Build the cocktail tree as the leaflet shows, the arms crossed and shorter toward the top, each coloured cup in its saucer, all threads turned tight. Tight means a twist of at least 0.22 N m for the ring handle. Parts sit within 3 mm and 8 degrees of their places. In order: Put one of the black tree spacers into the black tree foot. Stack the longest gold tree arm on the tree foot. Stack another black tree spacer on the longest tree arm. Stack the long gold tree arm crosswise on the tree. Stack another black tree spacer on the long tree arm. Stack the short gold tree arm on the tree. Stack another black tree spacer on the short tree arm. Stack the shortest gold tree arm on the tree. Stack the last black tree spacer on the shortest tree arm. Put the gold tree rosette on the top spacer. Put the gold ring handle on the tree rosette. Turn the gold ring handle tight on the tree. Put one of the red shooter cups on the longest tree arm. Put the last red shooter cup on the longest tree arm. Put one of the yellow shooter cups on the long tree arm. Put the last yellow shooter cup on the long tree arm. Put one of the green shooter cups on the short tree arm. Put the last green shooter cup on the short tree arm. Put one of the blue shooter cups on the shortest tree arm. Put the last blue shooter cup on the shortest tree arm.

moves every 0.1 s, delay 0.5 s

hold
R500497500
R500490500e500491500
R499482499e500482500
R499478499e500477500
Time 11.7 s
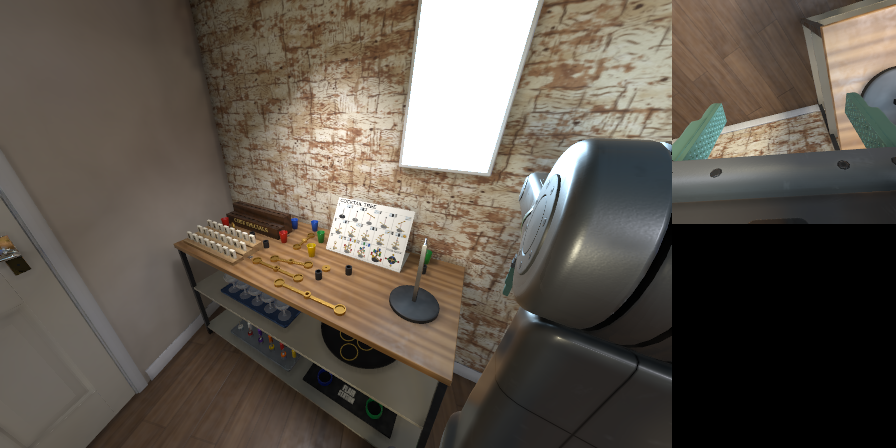C526 R609590337500600500425500566110e543516275 E541526

R500481500e500478500
R500487500e501485501
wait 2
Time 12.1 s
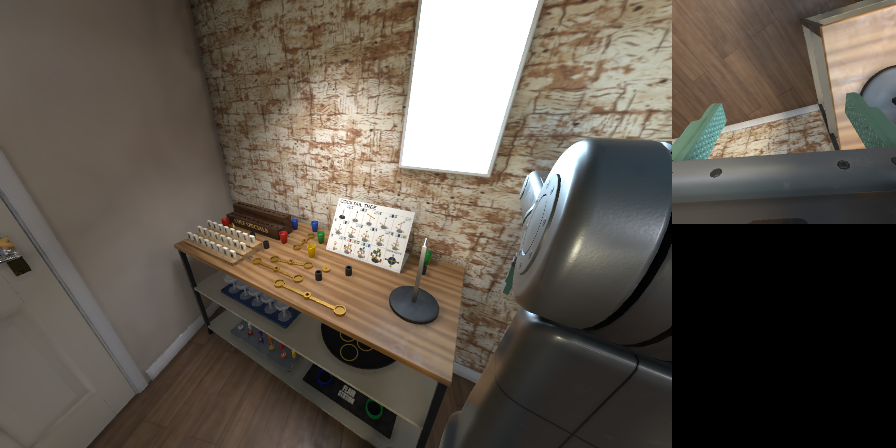C526 R609589337500600500425500566110e543516275 E541526

hold
hold
hold
B500501500
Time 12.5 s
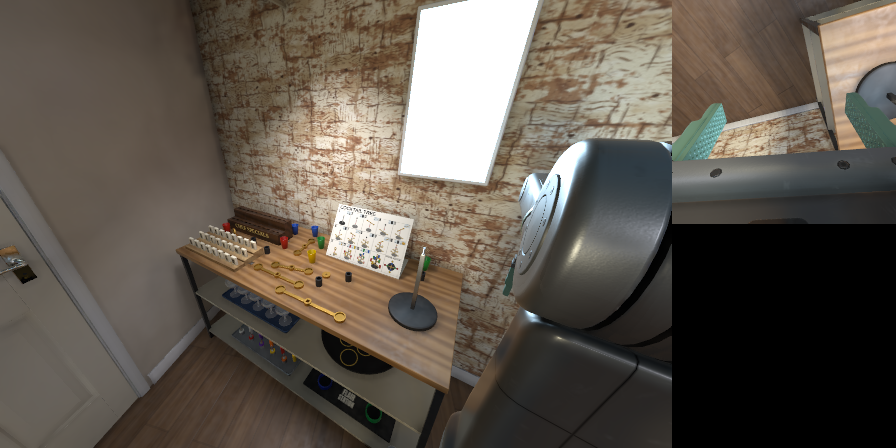C526 R609590337500600500425500566110e543516275 E541526

B501506501
B502515503
B502524506
B503533508
B504540509
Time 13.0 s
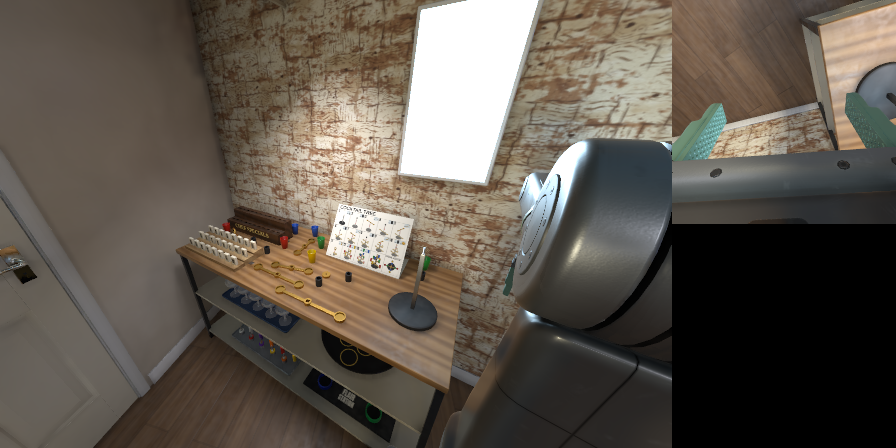C526 R609590337500600500425500566110e543516275 E541526

B505547511
B505554512
B505560513
B506564514
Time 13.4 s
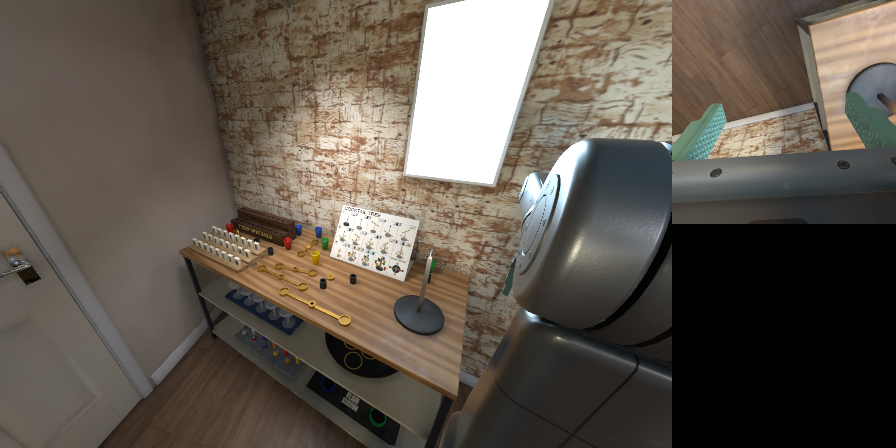C526 R609590338500600500425500566110e542516275 E541526

B506567516
B506569516
B506570516
B506570516
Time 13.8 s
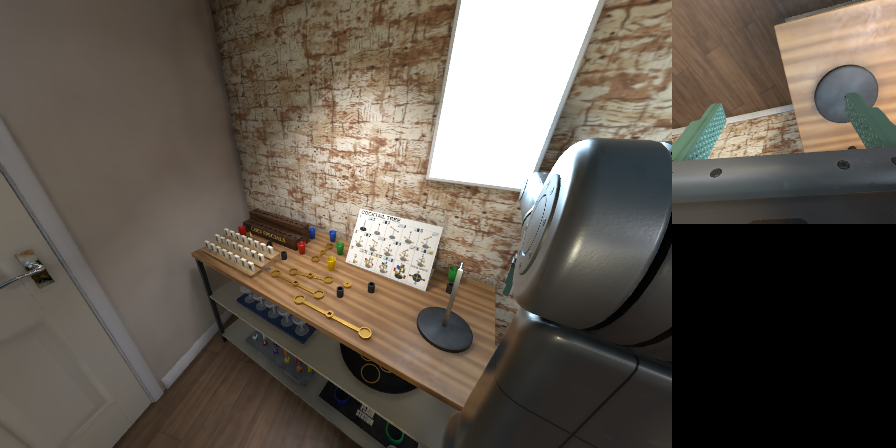C526 R609590337500600500425500566110e543516275 E541526

B506570516
B506568516
B506564515
B506560514
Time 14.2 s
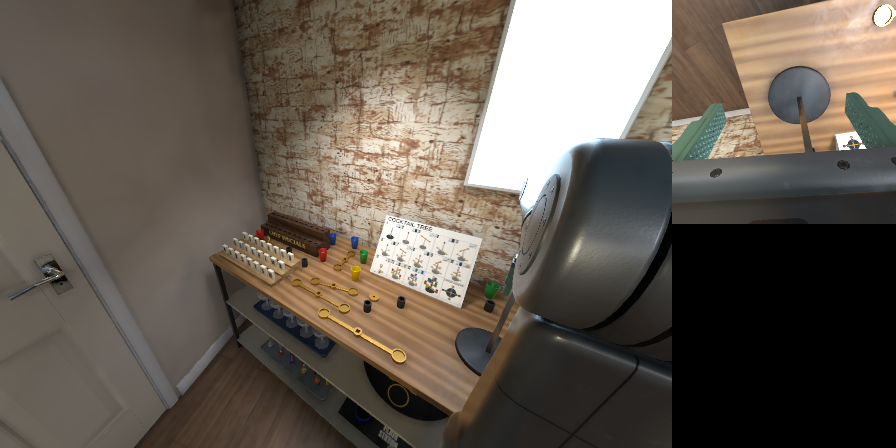C526 R609590337500600500425500566110e543516275 E541526

B506555512
B505549511
B504541510
B503533508
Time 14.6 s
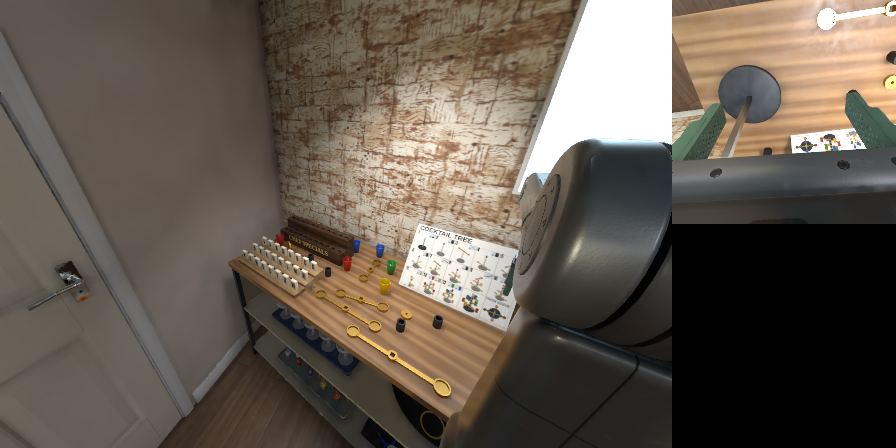C526 R609590337500600500425500566110e543516274 E541526

B502525506
B502517504
B501509502
hold
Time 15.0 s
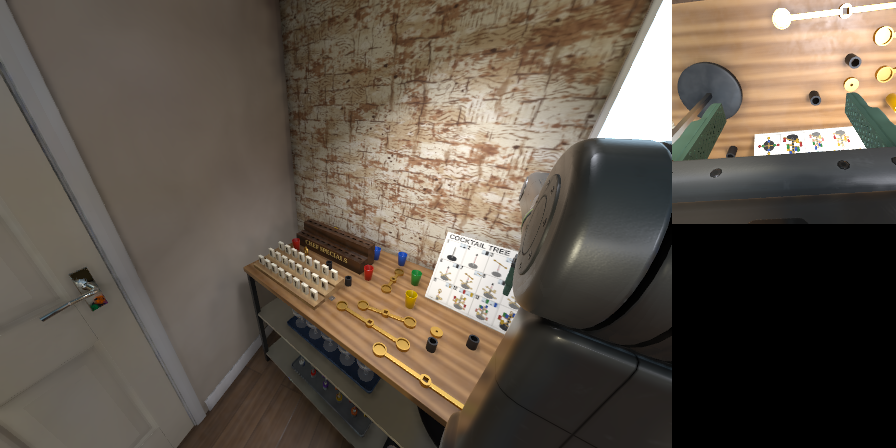C526 R609590337500600500425500566110e545516273 E541526

hold
hold
hold
hold
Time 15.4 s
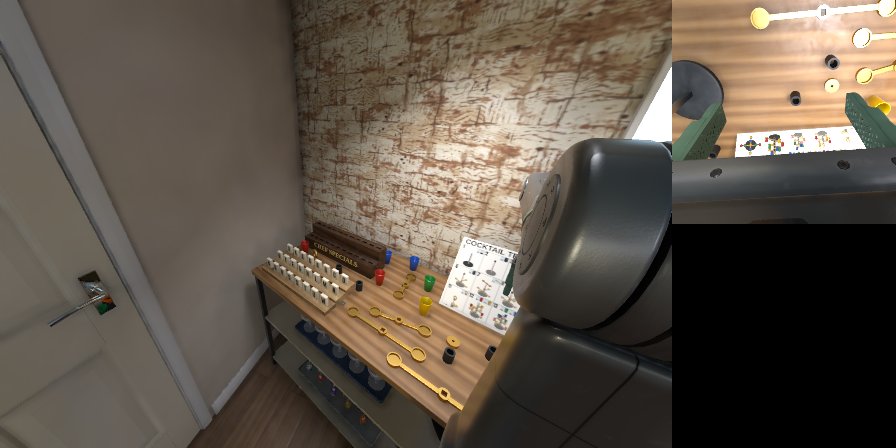C526 R609590337500600500425500566110e543516274 E541526

E488504
E462511
E429521
E403528
E395531
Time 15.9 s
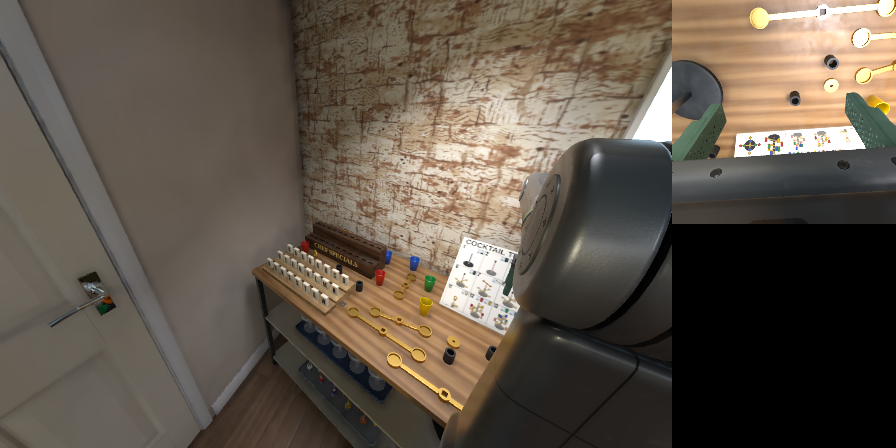C526 R609590338500600500424500566110e543516275 E541526

E408527
E439518
hold
hold
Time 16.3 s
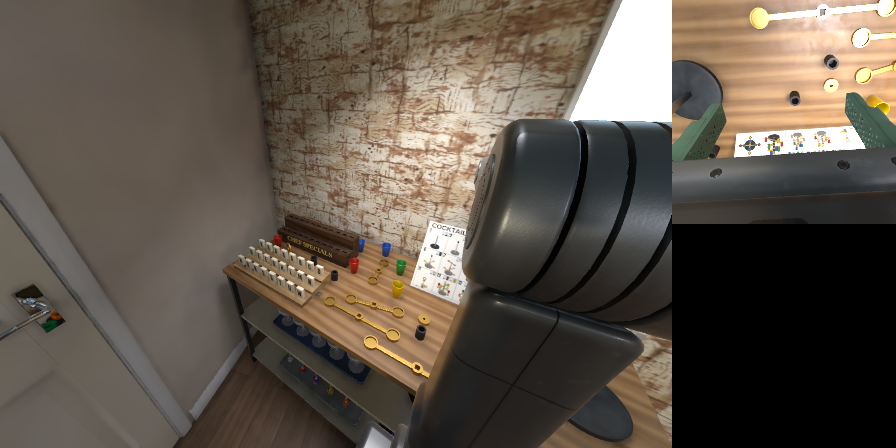C530 R581588359500600500411500546110e531514283 E528530

hold
hold
hold
hold
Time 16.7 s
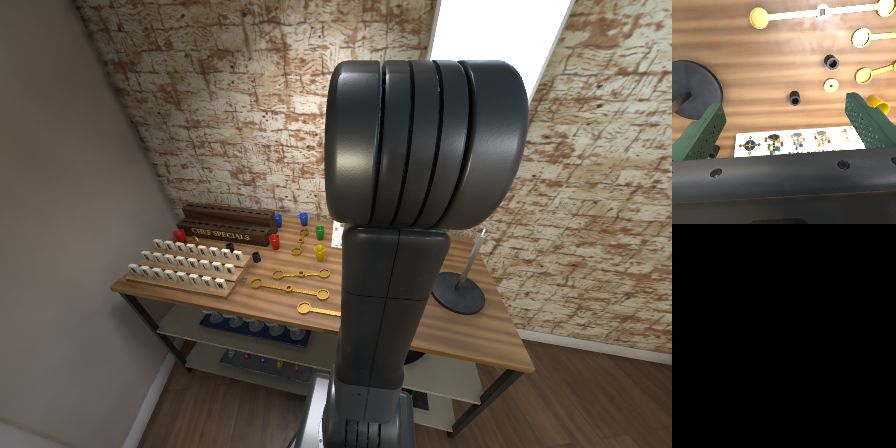C535 R536586378500600500401500516110e513512290 E509535

R498505501500500500460
R495512502500500500460
R491524505500500500460
R487535508500500500460
R484544511500500500474
R482548512
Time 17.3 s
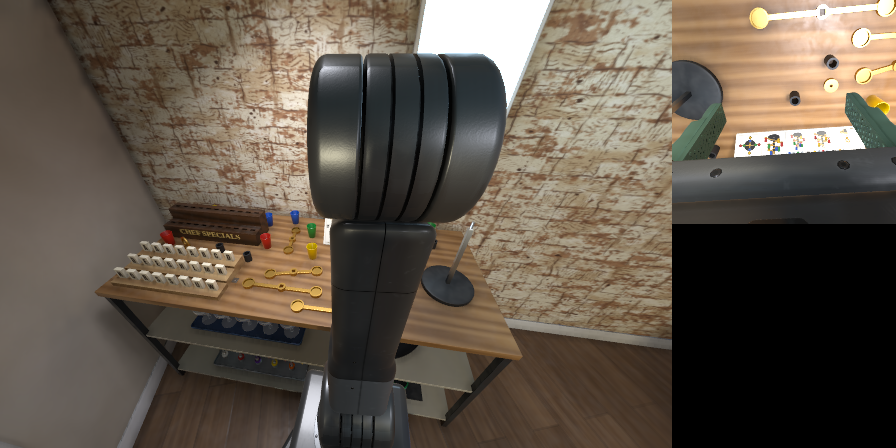C535 R534586378500600500401500515110e512512290 E509536

R481550511
R481550511
R481550511
R481550512
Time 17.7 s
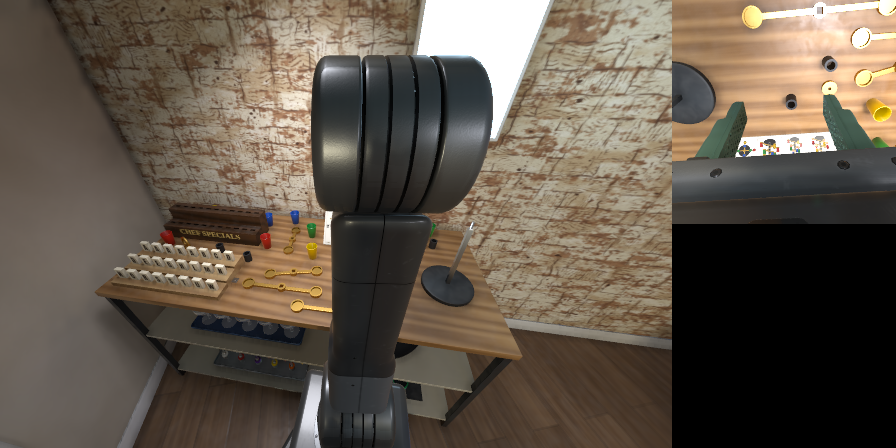C535 R530599381500600500401500515070e512512296 E509536

R481550511
R481550511
R481550511
R482549512
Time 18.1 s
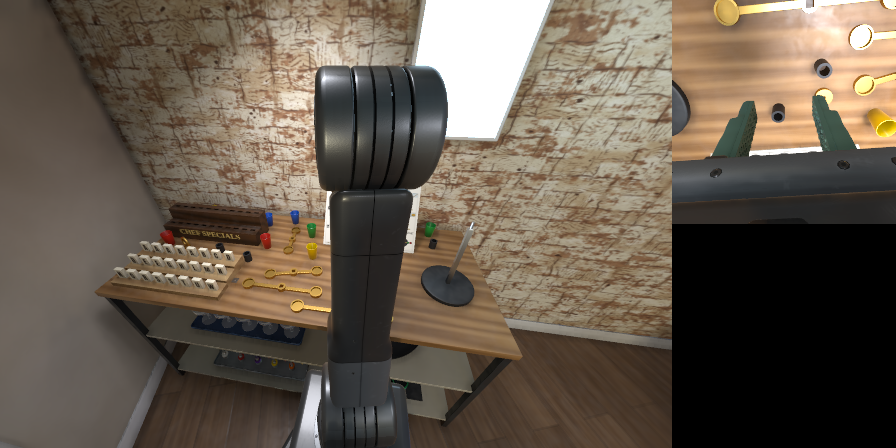C535 R522620386500600500401500515050e510515310 E509536

R483545510
R485539508
R490527505
R494516503
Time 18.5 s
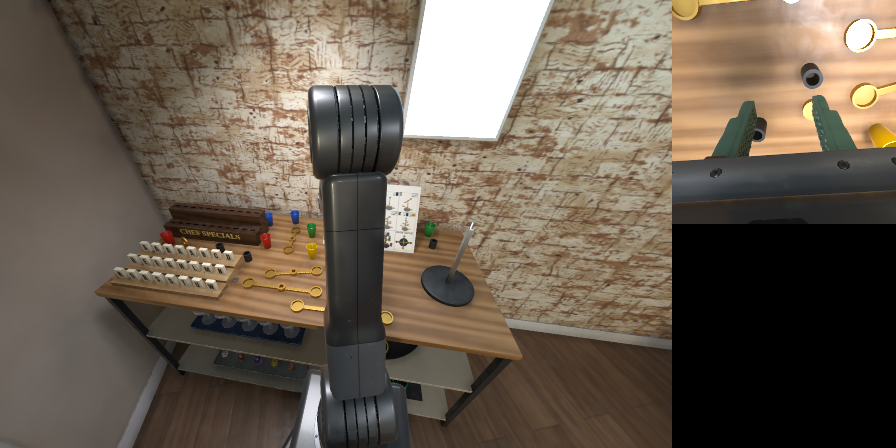C535 R512645392500600500401500515050e505520328 E509536

R497506501
hold
hold
R501499499
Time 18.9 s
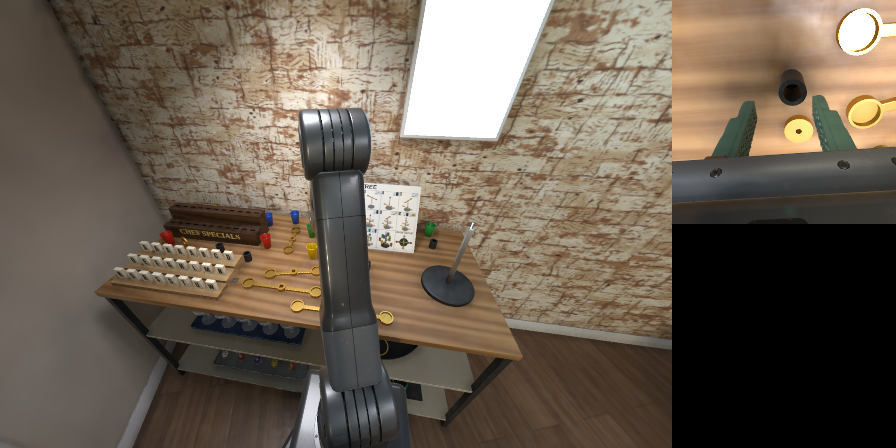C535 R506661395500600499401500515050e500528342 E509536

hold
hold
hold
R501499498
hold
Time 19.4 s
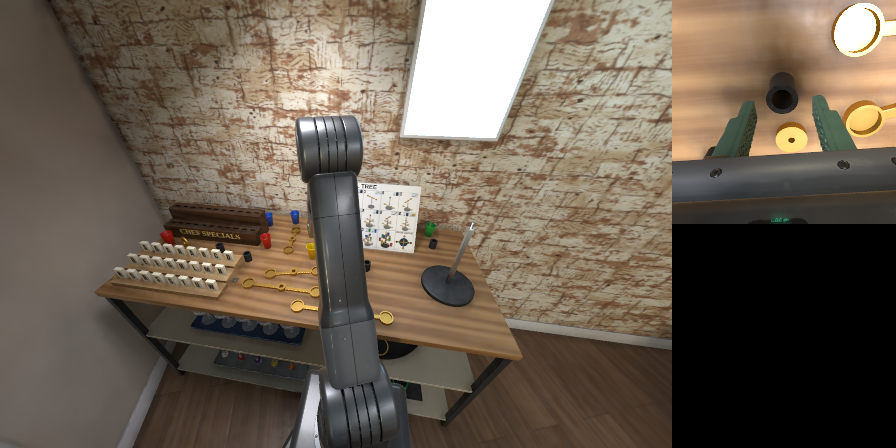C535 R505664396500600500401500515050e500529343 E509536

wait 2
R500503499500500500492
R500508499
R500514499
R501518499
R501516499
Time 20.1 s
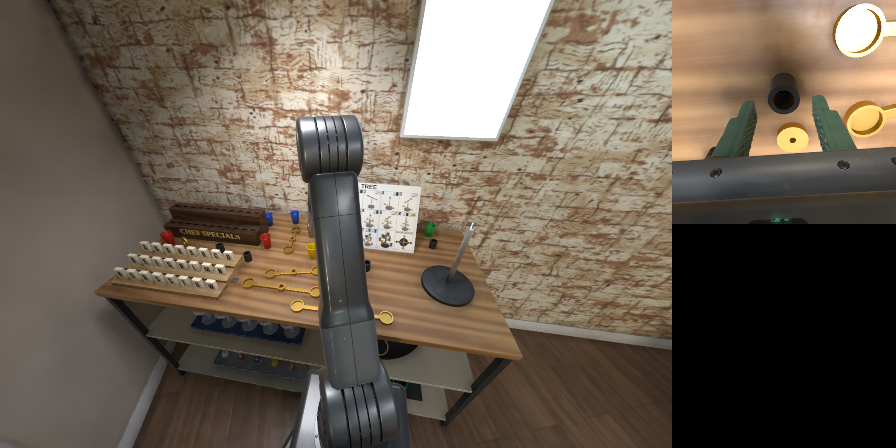C535 R505664396500600500401500515050e500529343 E509536

R500511499
R500505499
hold
hold
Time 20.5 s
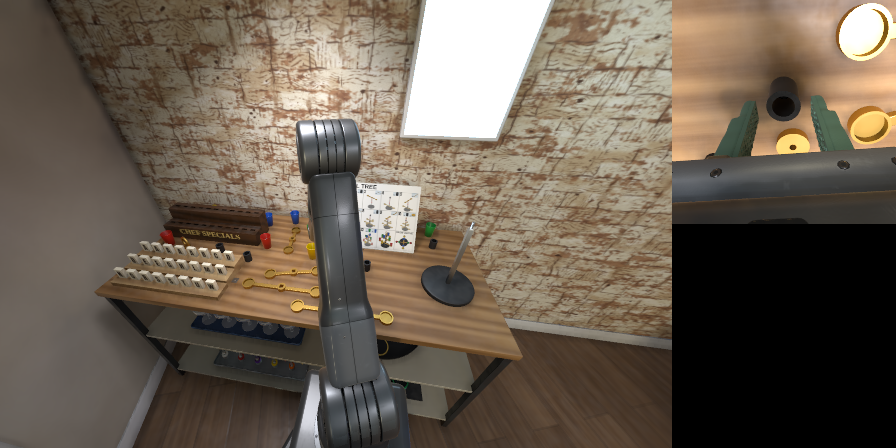C535 R505669396500600500401500515042e499532347 E509536

R500499499500500500484
hold
hold
hold
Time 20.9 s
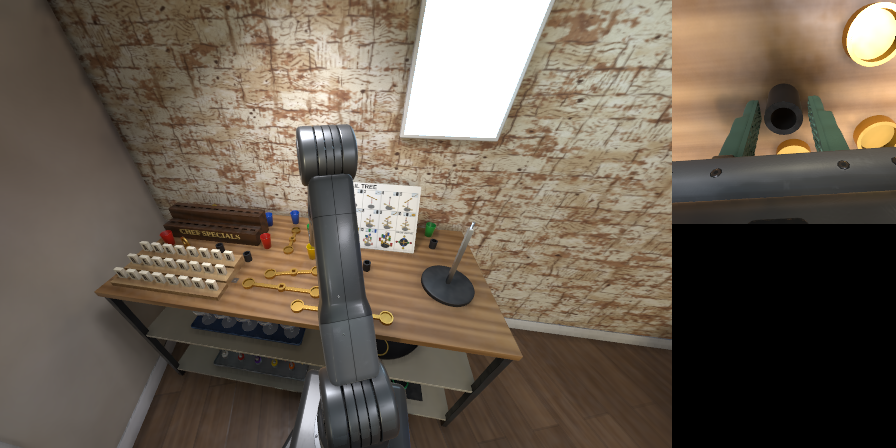C535 R506673396500600500401500515042e498534350 E509536

hold
hold
R501494499
R502487500
R509478500500499500500
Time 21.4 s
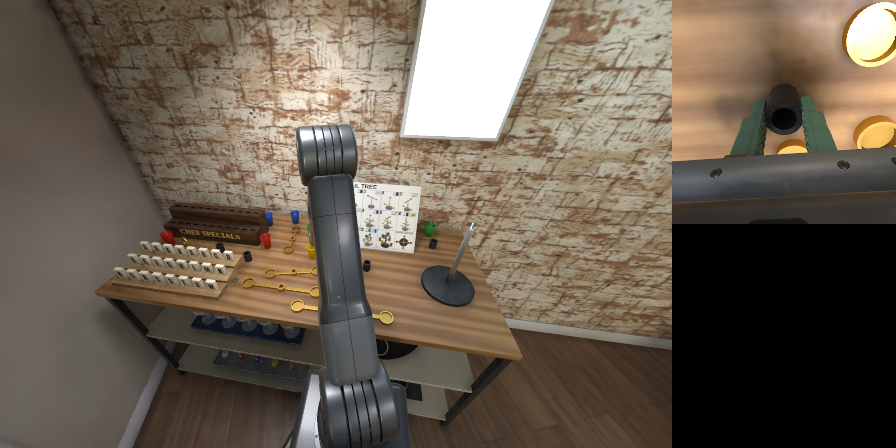C535 R505673396500600500401500515029e498534350 E509536

R518471500500498500500
R529467500500497500500
R538466501500497500500
R542466502500497500500
R542466502500496500500
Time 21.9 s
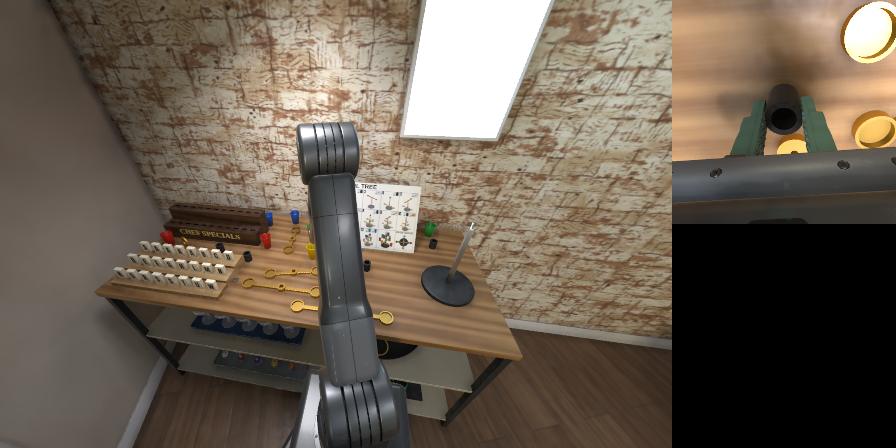C535 R508666396500600500401500514029e500531346 E509536

R541466501500496499500
R541466501500496499500
R541467502500496499500
R541467502500496500500
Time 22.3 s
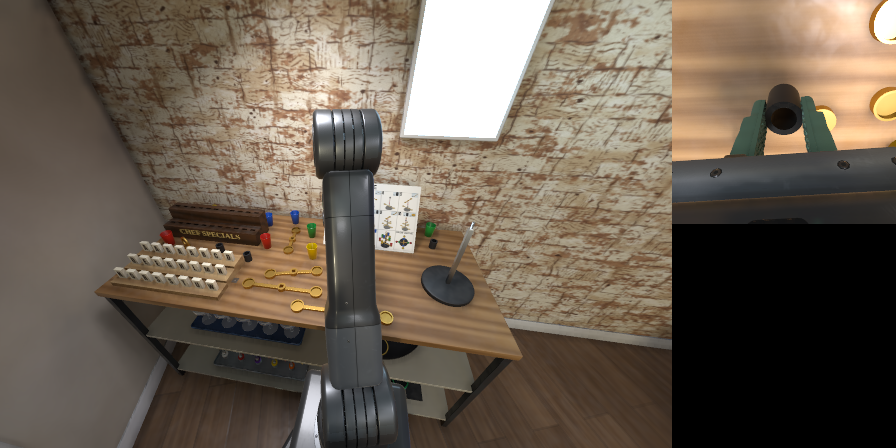C535 R524651397499600500400499509029e509525337 E509536

R541466501499495500500
R541466501500494500500
R541466501500493499500
R541466501500492499500
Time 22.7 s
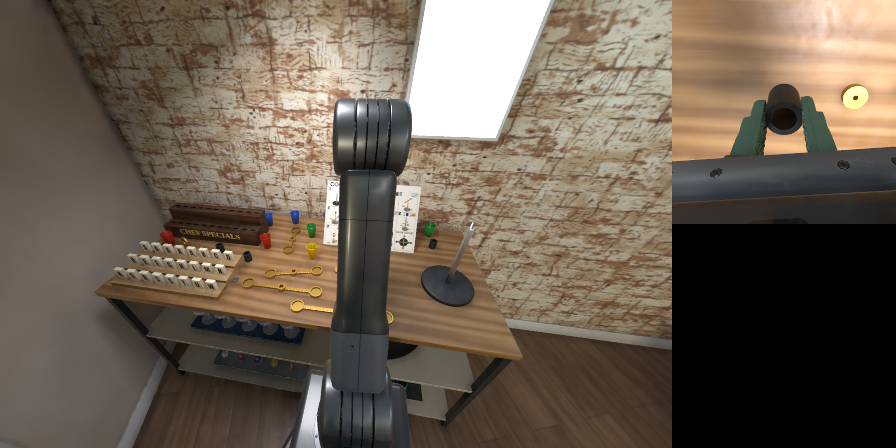C535 R539639398500600500400500504029e516522330 E509536

R541466501499489500500
R540466500499487500500
R540466499500488499500
R540465499501490499500
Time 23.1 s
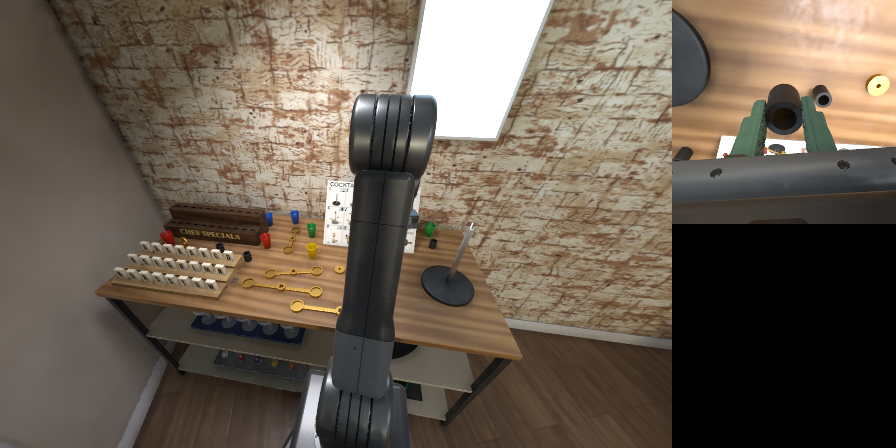C535 R557624399500600500400500495029e522520326 E509536

R540465498501492500500
R541467496502494500500
R544472494501495500500
R545477493500495500500
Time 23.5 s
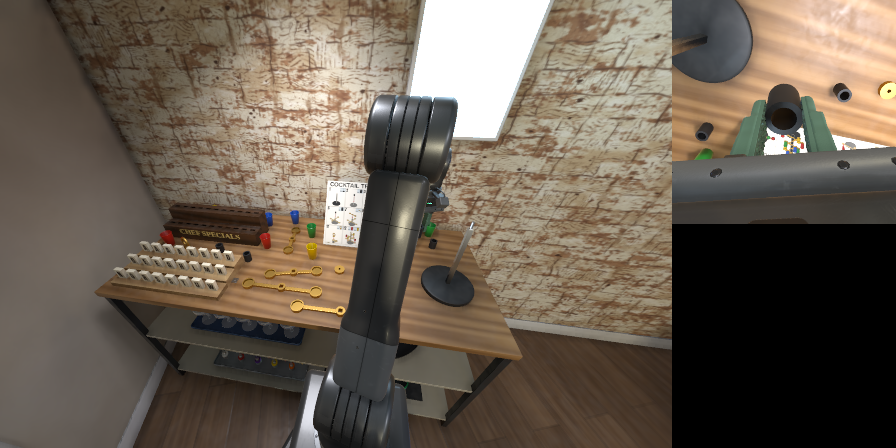C535 R575610399500600499402500478029e527521326 E509536

R543484493500496500500
R537490492499497499500
R526494493
R515497496
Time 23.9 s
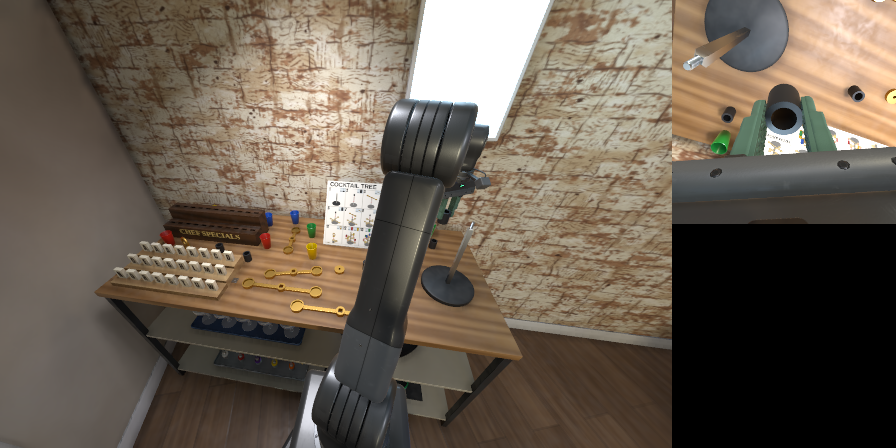C535 R593596398500600501405500468029e535523327 E509536

R506498497
R501499499500499500500
R499499499
hold
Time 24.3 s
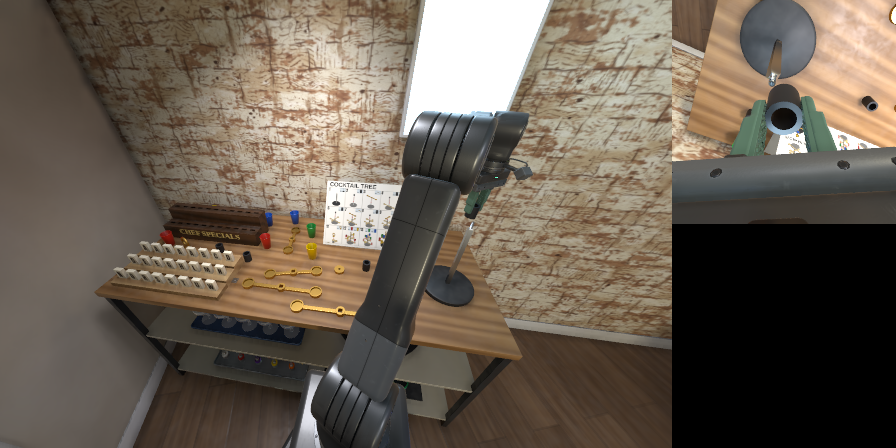C535 R610591395500600500407500464029e543527331 E509536

hold
hold
R497499499
R496499499
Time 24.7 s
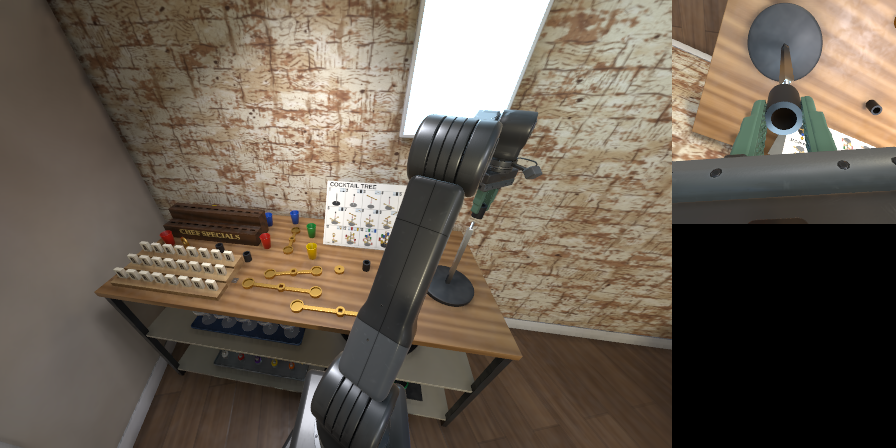C535 R611591395500600499407500463029e544528331 E509536

hold
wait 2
R499505499
R499512499
R499521499
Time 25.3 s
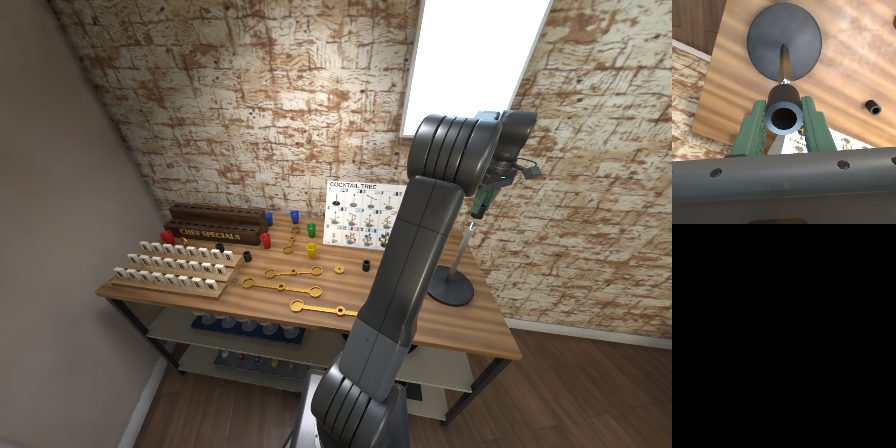C535 R610591395500600499407500463029e544527331 E509536

R498526498
R498528498
R499527498
R499527499
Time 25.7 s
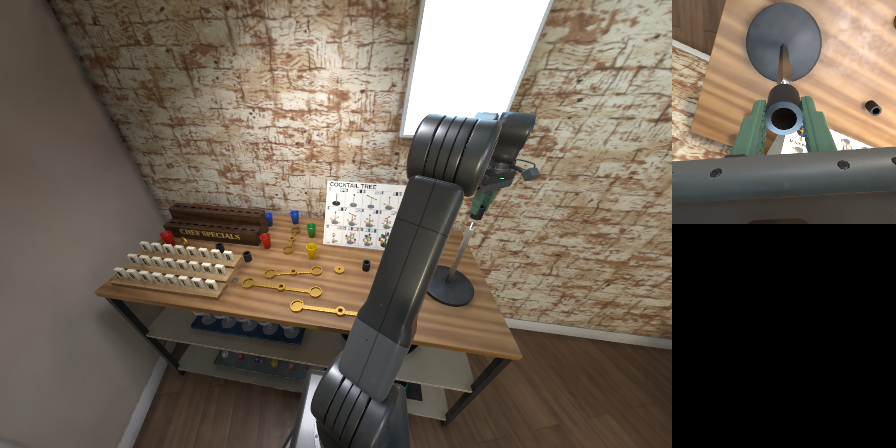C535 R611594395500600499407500463029e544527331 E509536

R499525500501500500500
R498520500504501501500
R499513499508501502500
R499507499513500504500
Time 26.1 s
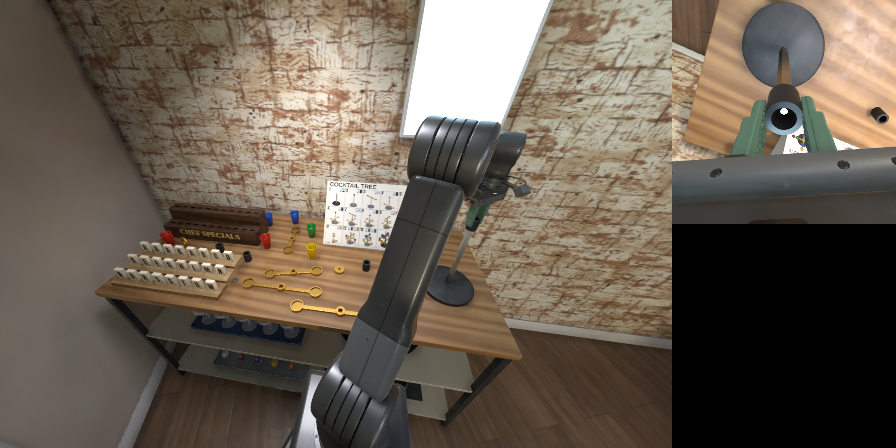C535 R610606394500600499407500463029e545528332 E509536

R498505500517500506500
R498505501518500507500
R499504501518500507500
R499505501518500507500
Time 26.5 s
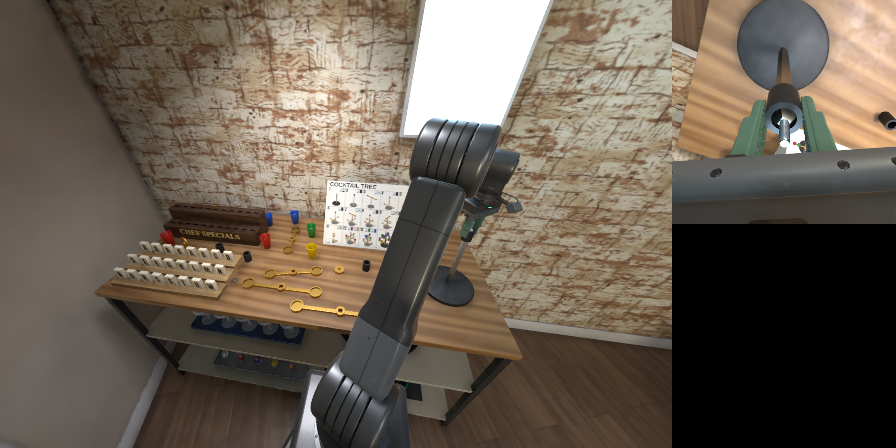C535 R610615395498600505407500464029e546529332 E509536

R498504501519500507500
R498504501519500507500
R498504501518500507500
R498504501517500507500
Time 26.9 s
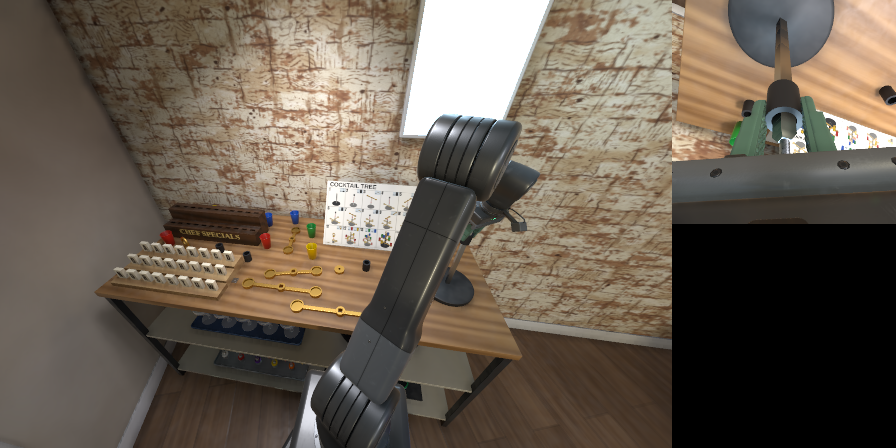C535 R610618396488593533407501464029e548526326 E509536

R498506500514500506500
R499514500509500504500
R499524500
R499534500
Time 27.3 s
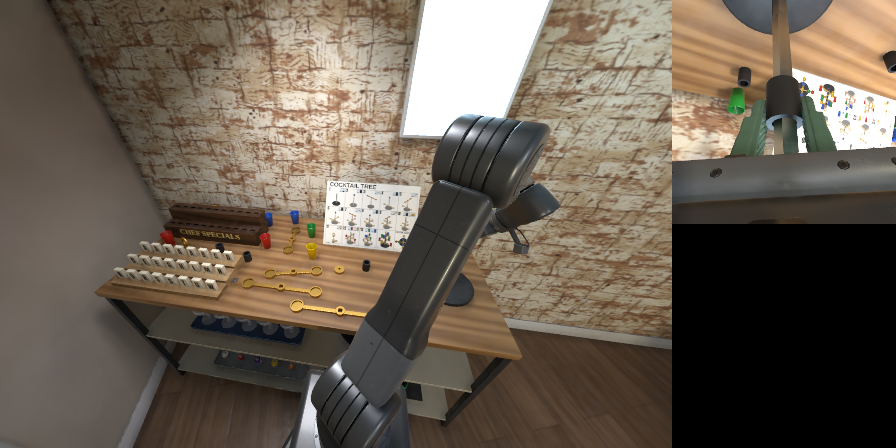C535 R610620396479581554407501464029e552526321 E509536

R498542499
R498545499499500499500
R499545500
R499545500
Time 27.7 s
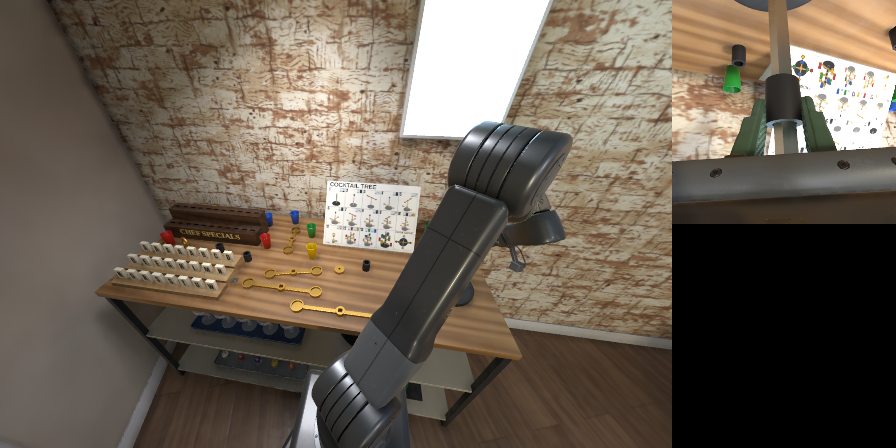C535 R610628396475571565407500464029e558529321 E509536

R499545499499500500500
R499539498499500499500
R499532499499500499500
R499522499
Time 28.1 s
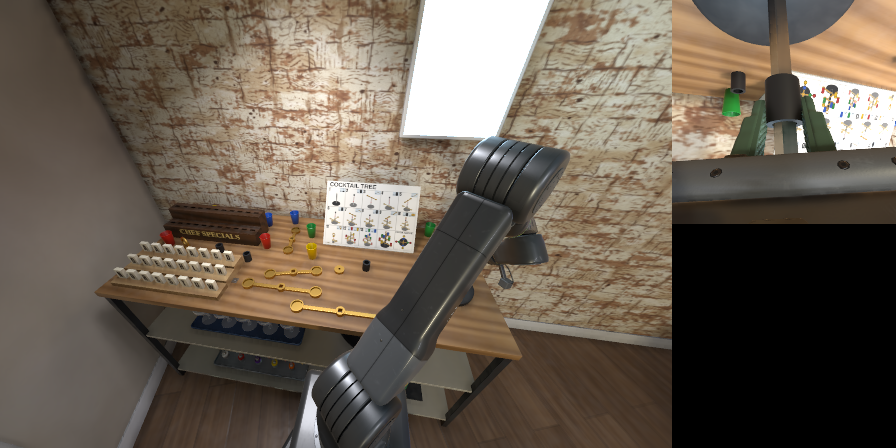C535 R610645396475572565407500464029e565536327 E509536

R499513499500500500519
R499505499
hold
hold
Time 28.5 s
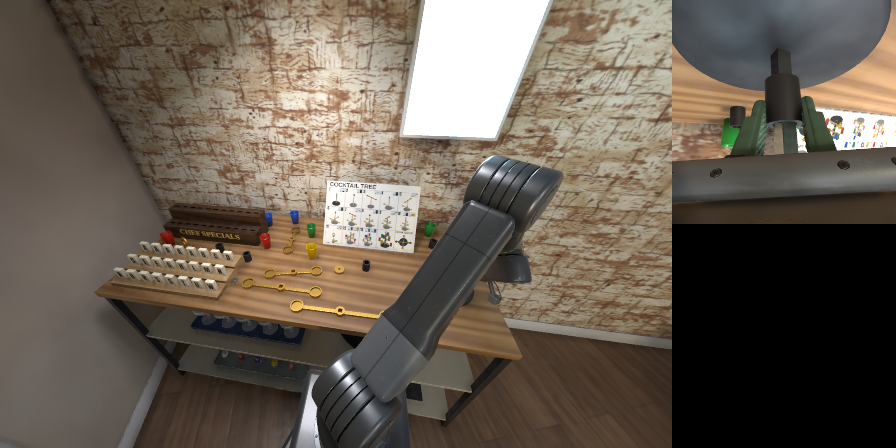C535 R609663396475573564407500464029e573545332 E509536

R499499499
hold
hold
hold
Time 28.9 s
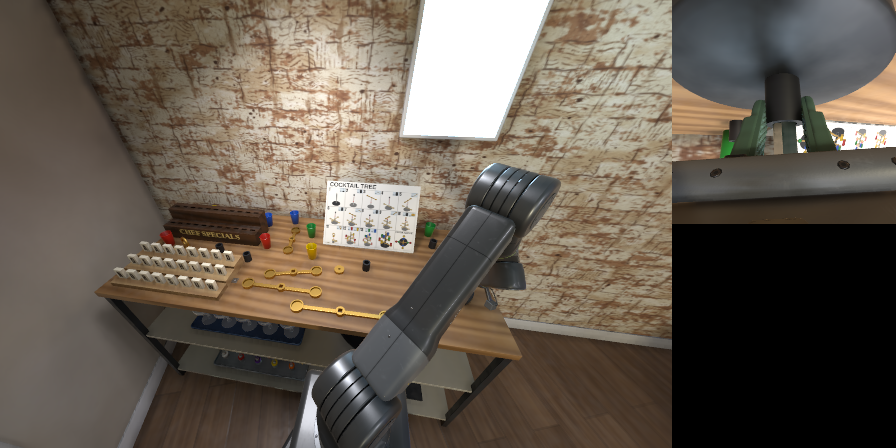C535 R609667396475573564407500464037e575547334 E509536

R501495496
R503489491
R505481484
R506476479500500500486
R505472478499503499500
R501471479498506499500
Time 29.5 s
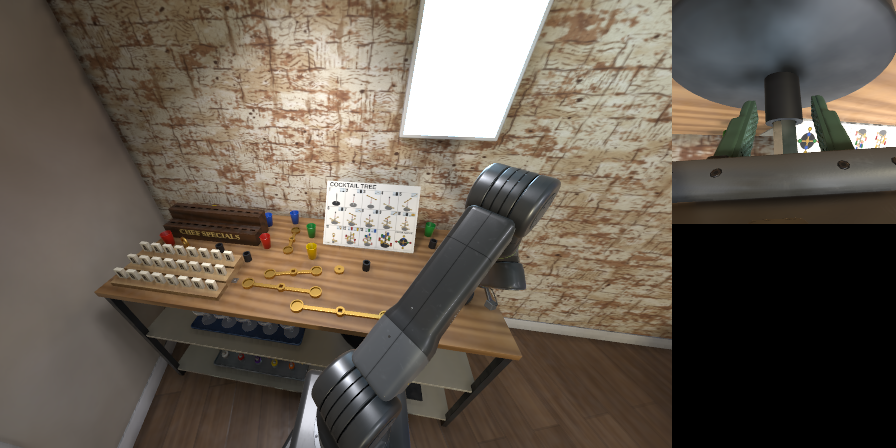C535 R610666396475573564407500464048e575547333 E509536

R495468481498511499500
R489467482497515499500
R486466483496518499500
R486467484496518500500
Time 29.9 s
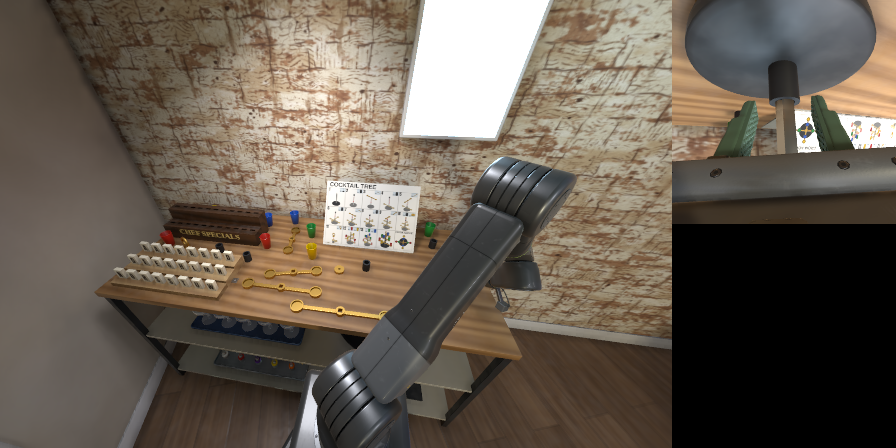C535 R612657388476573564406500465048e571540326 E509536

R485470484496518500500
R483473485496518500500
R480476487496518500500
R477481490496518501500
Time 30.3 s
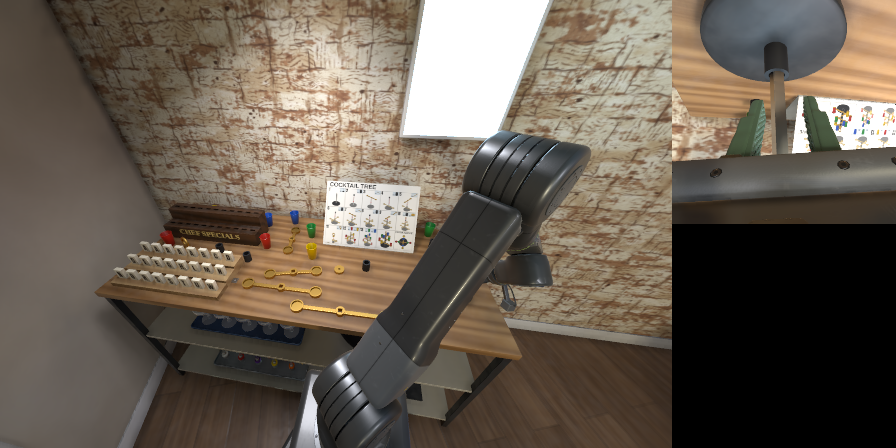C535 R608641380493577564401501489034e557527317 E509536

R472487492495518501500
R469492493495518501500
R466497495496518501500
R466502497497517502500
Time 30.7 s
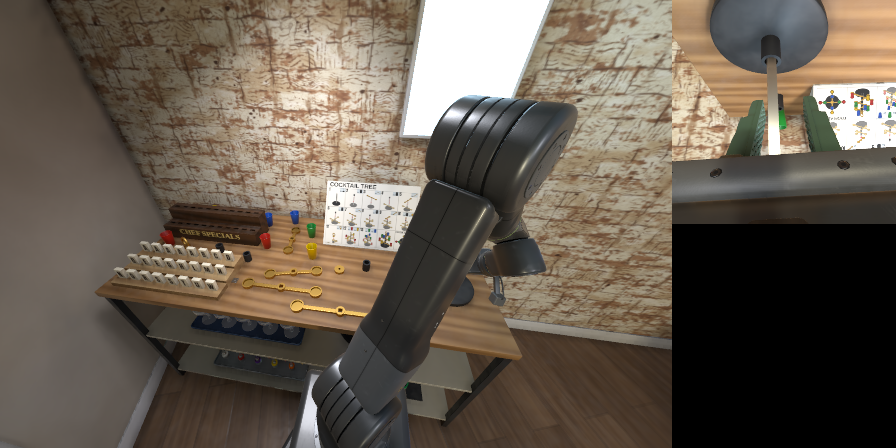C535 R601630374510580559401500516034e539518308 E509536

R466505499497515502500
R467507501497514502500
R467509502498514502500
R466510502498514501500
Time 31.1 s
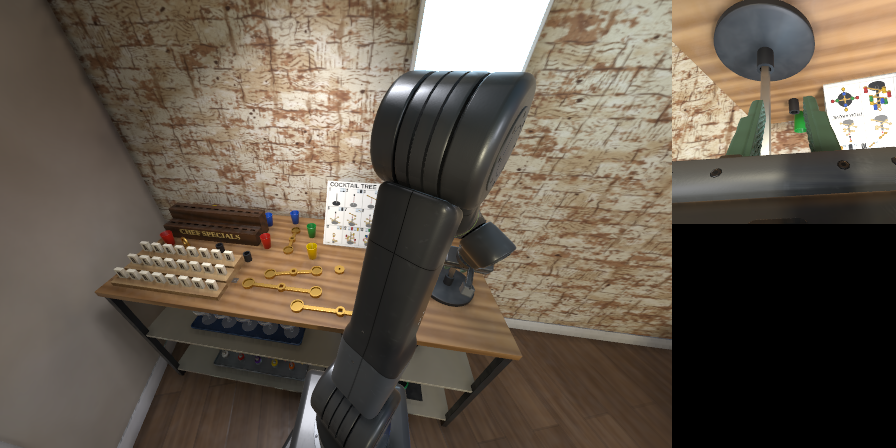C535 R588627371523584549409501541034e524514301 E509536

R465511501498514501500
R463512500498514502500
R458515500498516503500
R453518500498518503500
